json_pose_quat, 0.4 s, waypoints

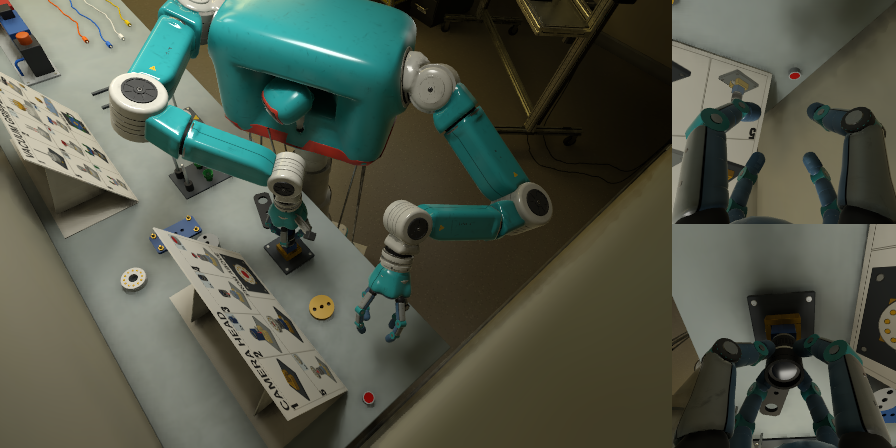R 319 61 92, 0 0 -100, 17 -99 0, 27, tips 0 -20 122, 20 0 122, 0 20 122, -20 0 122. L 489 321 162, 65 6 -76, -54 73 -41, 60, tips 0 37 123, 37 0 123, 0 -37 123, -37 0 123. Base. Camera 797 275 920, -55 -12 -83, -32 94 8
{"right": {"position": [0.319, 0.061, 0.092], "rotation": [0.002, 0.996, 0.084, 0.000], "gripper": 0.027, "thumb": [0.000, -0.020, 0.122], "index": [0.020, 0.000, 0.122], "middle": [0.000, 0.020, 0.122], "ring": [-0.020, 0.000, 0.122]}, "left": {"position": [0.489, 0.321, 0.162], "rotation": [0.331, -0.352, 0.870, -0.102], "gripper": 0.060, "thumb": [0.000, 0.037, 0.123], "index": [0.037, 0.000, 0.123], "middle": [0.000, -0.037, 0.123], "ring": [-0.037, 0.000, 0.123]}, "base": [0.000, 0.000, 0.000]}

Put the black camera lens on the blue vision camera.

{"right": {"position": [0.318, 0.061, 0.090], "rotation": [0.002, 0.934, -0.356, 0.001], "gripper": 0.012, "thumb": [0.000, -0.007, 0.115], "index": [-0.002, 0.000, 0.111], "middle": [0.000, -0.001, 0.111], "ring": [0.001, 0.000, 0.110]}, "base": [0.000, 0.000, 0.001]}
